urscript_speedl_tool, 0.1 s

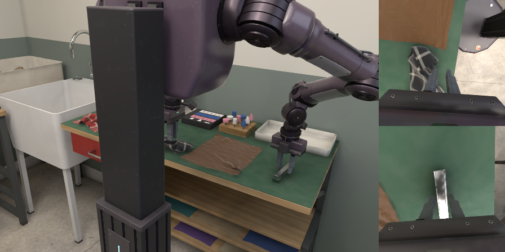R 357 553 967, 0 100 0, 76 0 -65, 32. L -55 503 1110, 0 100 1, -54 1 -84, 18. Base. Camera 1404, 1 38 92, 100 -2 0

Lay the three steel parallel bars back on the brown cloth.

speedl(in_tool([0.000, -0.001, 0.036, 0.00, 0.00, 0.00]), a=5) # right
rq_move(182) # right
speedl(in_tool([0.000, 0.000, 0.000, 0.00, 0.00, 0.00]), a=5) # left
rq_move(213) # left
set_base([0.000, 0.000, 0.00])
